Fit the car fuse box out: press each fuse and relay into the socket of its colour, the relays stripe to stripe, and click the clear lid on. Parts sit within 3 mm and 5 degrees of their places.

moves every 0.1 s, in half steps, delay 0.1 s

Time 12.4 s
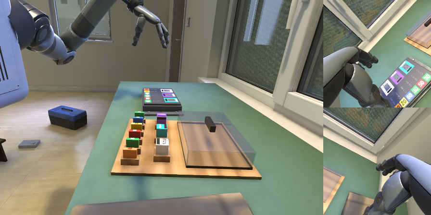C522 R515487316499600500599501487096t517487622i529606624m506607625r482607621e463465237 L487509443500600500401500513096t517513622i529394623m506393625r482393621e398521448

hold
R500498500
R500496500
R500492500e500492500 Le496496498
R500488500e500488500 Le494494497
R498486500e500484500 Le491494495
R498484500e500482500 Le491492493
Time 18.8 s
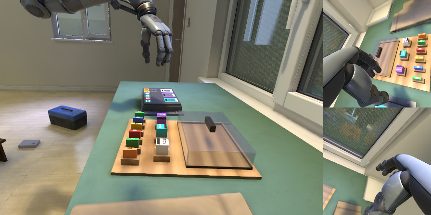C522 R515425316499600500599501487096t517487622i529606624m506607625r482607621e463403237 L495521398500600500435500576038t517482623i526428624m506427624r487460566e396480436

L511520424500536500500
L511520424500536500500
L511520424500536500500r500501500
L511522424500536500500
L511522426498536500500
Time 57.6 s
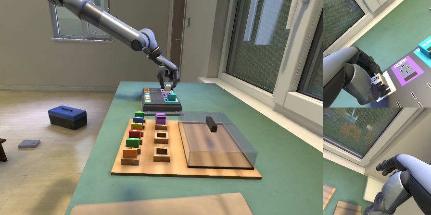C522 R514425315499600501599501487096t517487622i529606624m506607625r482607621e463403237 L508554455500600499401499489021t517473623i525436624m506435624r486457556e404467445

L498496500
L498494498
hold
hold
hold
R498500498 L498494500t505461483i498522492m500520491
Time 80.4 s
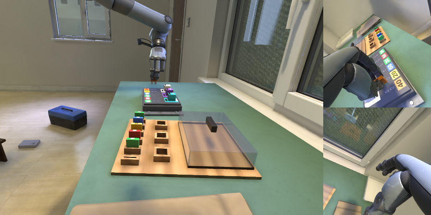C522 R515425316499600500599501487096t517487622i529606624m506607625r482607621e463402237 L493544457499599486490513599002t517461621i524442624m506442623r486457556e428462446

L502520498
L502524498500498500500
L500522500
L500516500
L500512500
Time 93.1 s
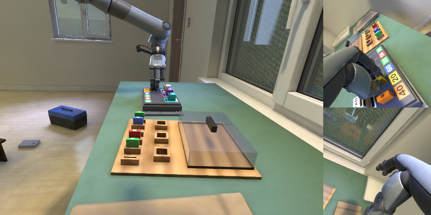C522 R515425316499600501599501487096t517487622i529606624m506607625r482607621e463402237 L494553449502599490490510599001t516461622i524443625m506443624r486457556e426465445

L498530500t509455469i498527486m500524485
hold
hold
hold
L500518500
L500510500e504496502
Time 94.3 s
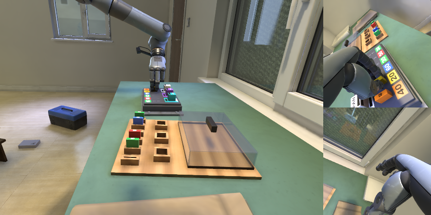C522 R515425316499600500599501487096t517487622i529606624m506607625r482607621e463402237 L493554449501599490490510599002t516461622i524443625m506443624r486457556e426465446

Lt500499500i500501500m500501500
Lt500501500i500499500m500499500
Lt500501500i500499500m500499500
Lt500501499i500498499m500499499
L500500500t500501499i500498499m500498499
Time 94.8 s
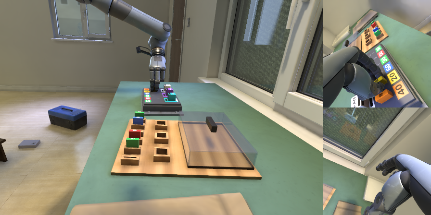C522 R515425316499600500599501487096t517487622i529606624m506607625r482607621e463402237 L494553449502599490490510599007t516464623i525440625m506440625r486457556e426464446

Lt500505500i500496500m500496500r500501504
Lr500503506
Lt501505501i500499500m500499500r500503507
L500500498r500501505
L500498498t501504502r500500504
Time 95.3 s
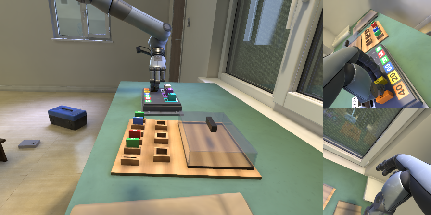C522 R515425316499600500599501487096t517487622i529606624m506607625r482607621e463402237 L494553449502600490490510599014t517468623i525437624m506437624r487460564e426464446

L498494500
L497480494t500503501r500500502
L496462482
L495460456t500499500
L489474423498502500500
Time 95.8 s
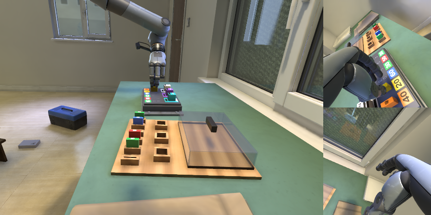C522 R515425316499600500599501487096t517487622i529606624m506607625r482607621e463402237 L493546442502600490490510599017t517471624i525437624m506437624r487460567e421459448

L486490399500504500500e475472511
L485498393e481478508
L485498393498502500500e491486505
L485498393498504500500e496490502
L488498395500504500500e500498500
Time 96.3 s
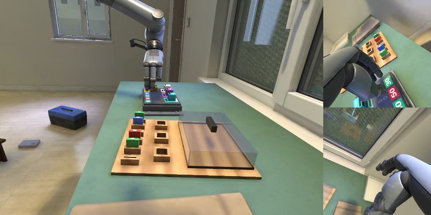C522 R515425316499600500599501487096t517487622i529606624m506607625r482607621e463402237 L490545415501600491493509599015t517470624i525437624m506437624r487460567e417453450

L486500395500504500500e506502499
L485498393e512504499
L487498393500504500500
L488504397
L489514405498502498500
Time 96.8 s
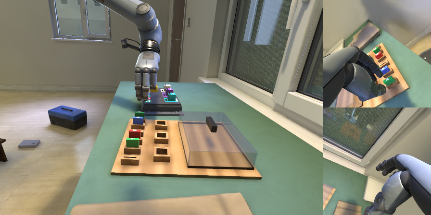C522 R515425316499600500599501487096t517487622i529606624m506607625r482607621e463403237 L487546386500600492496508600015t517470624i525437624m506437624r487460567e421456449

L490524429498502498500
L494534462
L499530488
L500516500500500500500
hold
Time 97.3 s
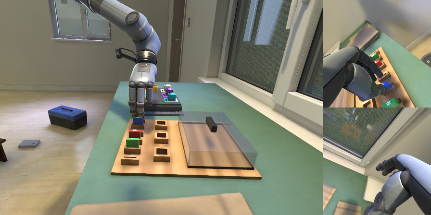C522 R515425316499600500599501487096t517487622i529606624m506607625r482607621e463403237 L485553376500600491497509600015t517470624i525437624m506437624r487460567e422465446

hold
hold
L500512500
L502524498
L502524498
L500516500
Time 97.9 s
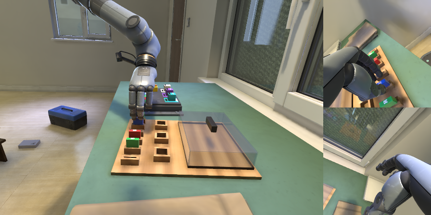C522 R515425316499600500599501487096t517487622i529606624m506607625r482607621e463403237 L486557376500600491497509600015t517470624i525437624m506437624r487460567e423467445

L498508500
L500502500
hold
L500500500
Lt499496499i500502500m500502500
Lt499493499i500504500m500504500
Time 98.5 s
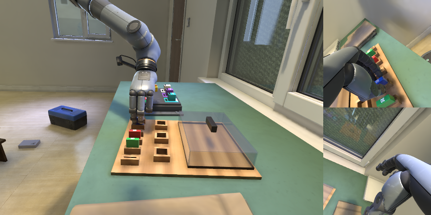C522 R515425316499600500599501487096t517487622i529606624m506607625r482607621e463403237 L486558376500600491497509600014t517469624i525438624m506438624r487460567e423468445

Lm500504500
Lt500496500i500504500m500504500
Lt500501500i500504500m500500501
Lt501491497i500504499m500504498r500500499
Lt504470486i499513494m500513493r500500497
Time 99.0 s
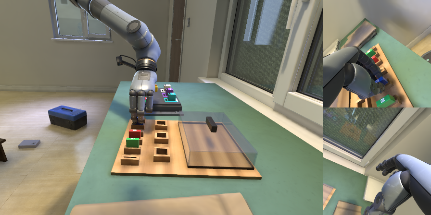C522 R515425316499600500599501487096t517487622i529606624m506607625r482607621e463403237 L486558376500600491497509600006t516465623i524442625m506441625r487460567e423468445

Lt508455473i498521489m500522487
Lt509454469i498525487m500523486r500500497
Lm500524485r500500497
Li498526487r500500497
Lm500525485r500500497
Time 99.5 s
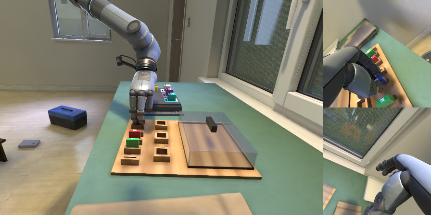C522 R515425316499600500599501487096t517487622i529606624m506607625r482607621e463403237 L486558376500600491497509600002t515460622i524442624m506442624r487460561e423468445

Lr500500497
L500496500
L500476500i498526486r500499498
L500452502
L502432518
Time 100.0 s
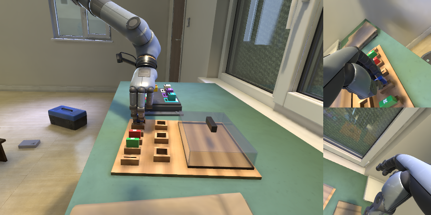C522 R515425316499600500599501487096t517487622i529606624m506607625r482607621e463403237 L486552376500600491497509600002t515460622i524442624m506442624r487459558e422464446

L505426540498498502500m500525484r500499499
L508448570498496502500
L515478593498496502500e488452514
L518494603498494502500e487472508
L518500605498494502500e486488504
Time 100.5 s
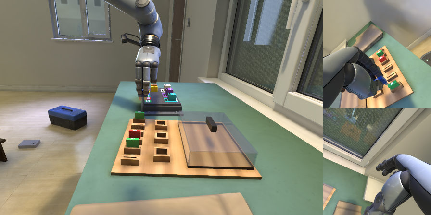C522 R515425316499600501599501487096t517487622i529606624m506607625r482607621e463403237 L488541396500599490493510599002t515460622i524442624m506442624r487458557e419451451

L516502605500496502500
L516502605500496502500
L514502605500496504500
L516500603500496502500
L516500599500496502500
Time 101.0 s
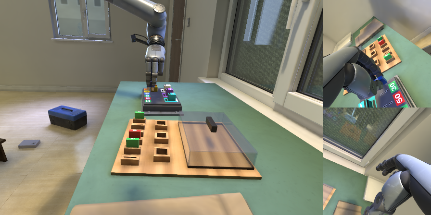C522 R515425316499600501599501487096t517487622i529606624m506607625r482607621e463403237 L492541425499599488489511599002t515460622i524442624m506442624r487458557e418453450

L515502593500496502500e517516494
L510508569e519514494
L507512545e517514494
L505512522
L501512506
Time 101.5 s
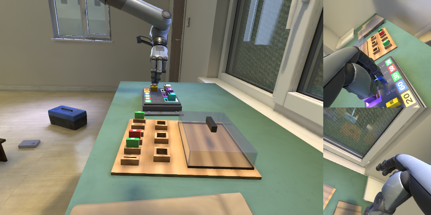C522 R515425316499600500599501487096t517487622i529606624m506607625r482607621e463403237 L495543441498599488487512598002t515460622i524442624m506442624r487458557e422457449

L500508500
hold
hold
Lt511457471i498527486m500526484r500499499
L500502500500498500500
L498510500498498498500
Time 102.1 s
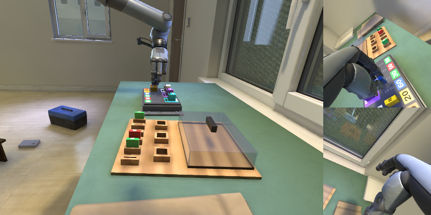C522 R515425316499600500599501487096t517487622i529606624m506607625r482607621e463403237 L495544442498599488487511598002t516460622i524442624m506442624r486457556e423458449

L498518498496498496500
L500522498
L500522500
L500518500
L500512500
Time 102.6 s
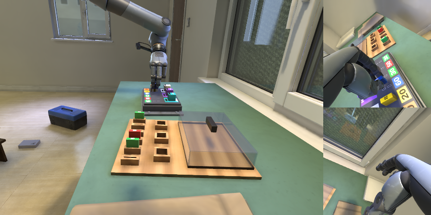C522 R515425316499600500599501487096t517487622i529606624m506607625r482607621e463403237 L494549441500599486486514598002t517461622i524442624m506443624r486457556e423463447

L500508500
L500508500
L500510500
L500512500
L500512500
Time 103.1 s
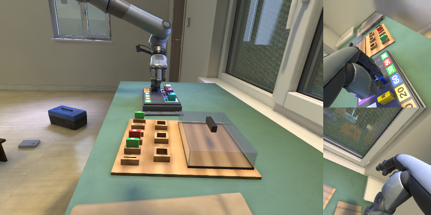C522 R515425316499600501599501487096t517487622i529606624m506607625r482607621e463403237 L495551441500599486486514598002t516461622i524442624m506442624r486457556e424464446

hold
hold
hold
L498514500
L498524500
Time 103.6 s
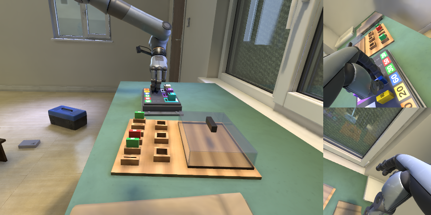C522 R515425316499600500599501487096t517487622i529606624m506607625r482607621e463403237 L495552441500599486486514598002t516461622i524442624m506442624r486457556e424465446

L498528500
L498528500500498502500
Lt509455469i498525487m500524485
hold
hold
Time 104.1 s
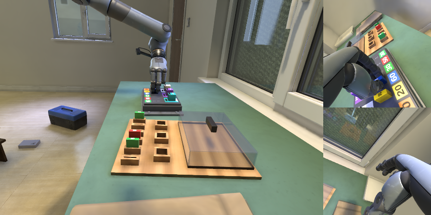C522 R514425315499600501599501487096t517487622i529606624m506607625r482607621e463403237 L494554441500599486486514598001t515460622i524442624m506442624r486457556e425466445

L500518500
L500510500
L500502500
L500498500
L500496500
hold
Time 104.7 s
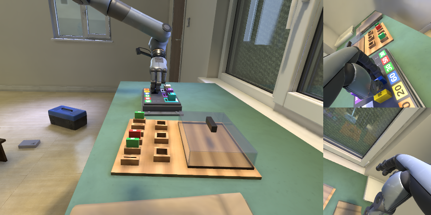C522 R515425316499600500599501487096t517487622i529606624m506607625r482607621e463403237 L494554441499599486486513598002t515460622i524442624m506442624r486457556e424465446

hold
Lt505474488i499514494m500513493
Lt500499500i500501500m500501500
Lt500501500i500499500m500499500
Lt500501500i500499500m500499500
Lt500501499i500498499m500499499
Lt500501499i500498499m500498499
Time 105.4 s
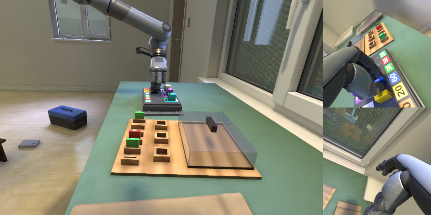C522 R515425316499600500599501487096t517487622i529606624m506607625r482607621e463403237 L495553441499599486485513598007t515464623i525440625m506440625r486457556e424465446

Lt500503499i500496500m500497500
Li500498500
Lt500502500i500500501m500500501
L500500498i500501500m500501500
L500498498
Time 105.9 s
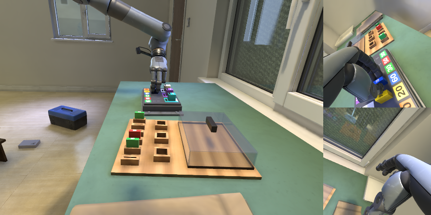C522 R515425316499600500599501487096t517487622i529606624m506607625r482607621e463403237 L495553441499599486485513598011t515465621i525437625m506437625r486457556e424465446

L500494500i500501500
L499482494t501502501r500502504
L496464482i500499500r500501505e484466514
L495460454t501502501i500499500r500501505e478458517
L491474423500502500500r500501505e477468513
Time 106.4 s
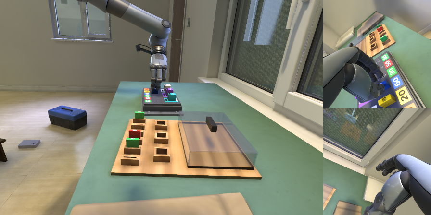C522 R515425316499600500599501487096t517487622i529606624m506607625r482607621e463402237 L494547436500599487485513598014t516468623i525438624m506438624r487459561e421459448

L488490401r500501505e481480508
L490496395500504498500r500501504e487486506
L490498395500504498500e494492503
L488500395500504500500r500500501e498498500
L490498395502504500500e508500499
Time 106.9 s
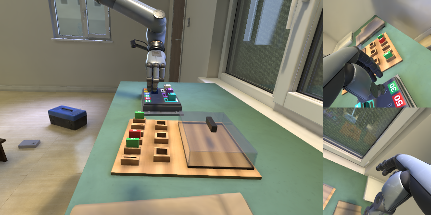C522 R515425316499600500599501487096t517487622i529606624m506607625r482607621e463402237 L492545411500599488488512599014t516469623i525437625m506438624r487460566e418456450

L489498393502504498500e514502498
L490498395500504498500
L488498395500504498500
L488498395500504498500
L490498395500506500500
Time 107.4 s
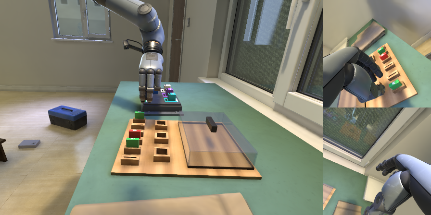C522 R515425316499600500599501487096t517487622i529606624m506607625r482607621e463403237 L489545382500599490493510599014t516469623i525437625m506438624r487460566e423459448

L490498395502504500500
L490498395502504498500
L490504398500504498500
L489514407
L492526430500502498500
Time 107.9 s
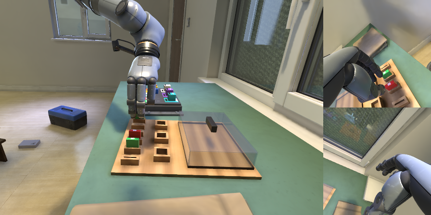C522 R515425316499600500599501487096t517487622i529606624m506607625r482607621e463403237 L487547351500600491497509600014t516469623i525437625m506438624r487460566e431474440

L496534466
L499530490
L498514500500500500500
L500502502
hold
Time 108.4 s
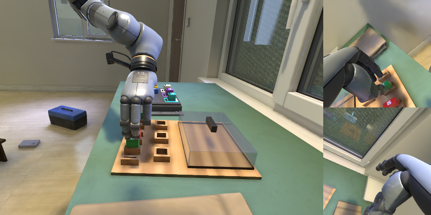C522 R515425316499600500599501487096t517487622i529606624m506607625r482607621e463403237 L486553346500600491498509600014t516469623i525437625m506438624r487460566e432479436

L500500500
L500502500
L500508500
L500514500
L500520500
L498522500
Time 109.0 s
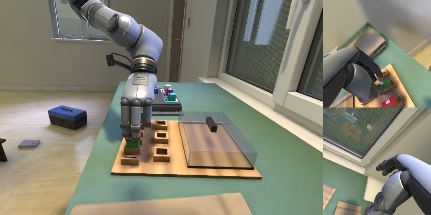C522 R515425316499600500599501487096t517487622i529606624m506607625r482607621e463403237 L486555346500600491497509600014t516469623i525437625m506438624r487460566e432480435

L498520500
L500512500
hold
L500500500
hold
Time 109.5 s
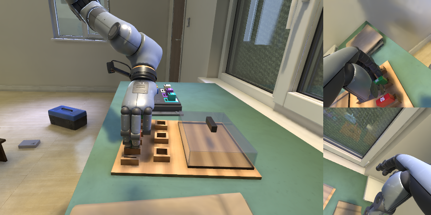C522 R515425316499600500599501487096t517487622i529606624m506607625r482607621e463403237 L486559346500600491497509600014t516469623i525437625m506438624r487460566e432481435

hold
Lt500497501i500505500m500505500
hold
Lt500496500i500505500m500505500
Lt500494500i500505500m500505500
Lt500499500i500505500m500501500
Lt502489497i500505498m500505498
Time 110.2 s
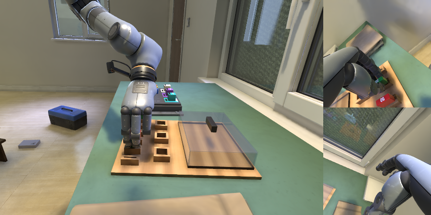C522 R515425316499600500599501487096t517487622i529606624m506607625r482607621e463403237 L486558346500600491498509600006t516466624i524443625m506443625r487460566e432481435

Lt505469486i499514493m500514492r500500498
Lt508454471i498523487m500522485r500500497
Lt509452467i498526486m500524484r500500497
Lt509452467i498527485m500525484r500500497
Lt509453468r500500497
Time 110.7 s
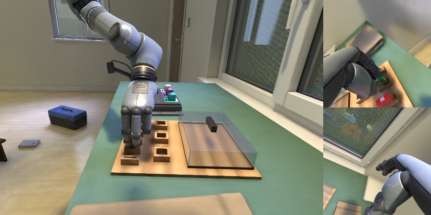C522 R515425316499600500599501487096t517487622i529606624m506607625r482607621e463403237 L486559346500600491497509600002t516462623i524444624m506444624r487460563e431481435

Lr500500497
Lr500500497
L500486500
L500464500t510453468m500526483r500499498
L501442510
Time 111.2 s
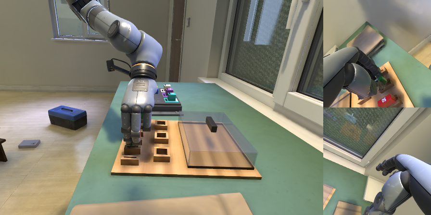C522 R515425316499600500599501487096t517487622i529606624m506607625r482607621e463403237 L486553346500600491497509600002t515462623i524444624m506444624r487459558e432480436

L501426526
L504434550500498500500r500499499
L509462577
L512486597500498500500
L514496603500496500500
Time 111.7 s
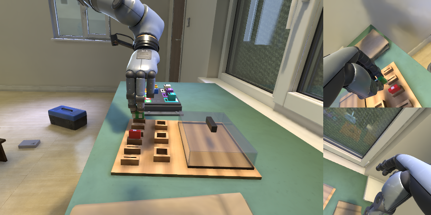C522 R515425316499600501599501487096t517487622i529606624m506607625r482607621e463403237 L488541363501600491496509600002t515462623i524444624m506444624r487458557e428463446

L514500603500496500500
L512502603500496500500
L512502603
L512502603502496502500
L512502603
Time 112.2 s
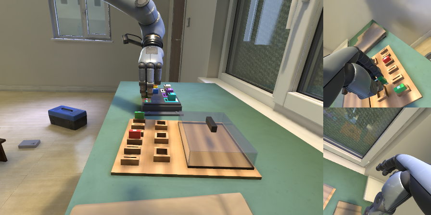C522 R515425316499600501599501487096t517487622i529606624m506607625r482607621e463403237 L491541391502600491493509599002t515462623i524444624m506444624r487458557e421452450

L512502603502496500500
L512502601
L512502601500498500500
L512502599500498500500
L514502597502498500500e508502499
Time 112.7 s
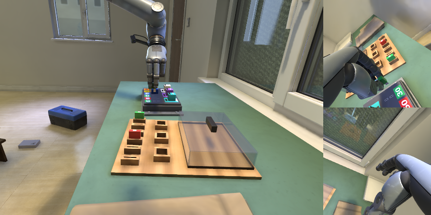C522 R515425316499600501599501487096t517487622i529606624m506607625r482607621e463403237 L494541420503600491490509599002t515462623i524444624m506444624r487458557e418452451

L512504581502498500500e508506497
L507506556e508512497
L504512530
L501514512
L500512502
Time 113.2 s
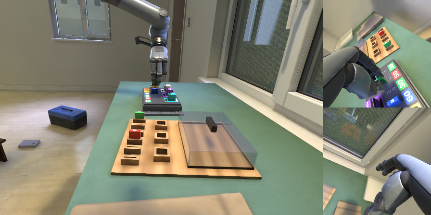C522 R515425316499600500599501487096t517487622i529606624m506607625r482607621e463403237 L496544433503600491489509599002t515462623i524444624m506444624r487458557e420455450

Lt511453468r500499499
hold
hold
L500508500500498502500
L500518500
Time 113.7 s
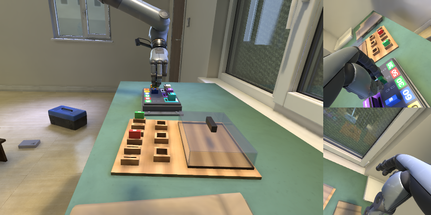C522 R515425316499600500599501487096t517487622i529606624m506607625r482607621e463403237 L496546433502600492488509599002t516462623i524444624m506444624r486457556e420456450

L500524500
L500522498
L500516500
L500510500
L500508500
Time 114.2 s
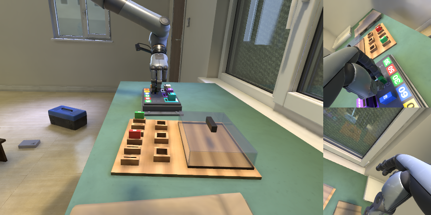C522 R515425316499600500599501487096t517487622i529606624m506607625r482607621e463403237 L496550433502600491488509599002t516462623i524444624m506444624r486457556e421460448

L500508500
L500510500
L500510500
L498508500
hold
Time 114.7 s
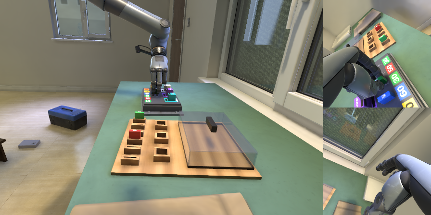C522 R515425316499600501599501487096t517487622i529606624m506607625r482607621e463403237 L496552433502600491488509599002t516462623i524444624m506444624r486457556e422461448

hold
L498516500
L498524500
L500526500
L498528500
